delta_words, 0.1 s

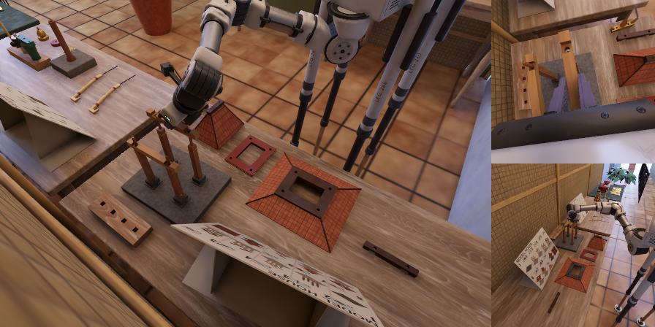R -199 518 557, -50 80 32, 54 -1 84, 17. Base. Camera 776, 0 78 62, 100 0 0

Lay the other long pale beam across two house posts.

R down 5 close 17 B500500500
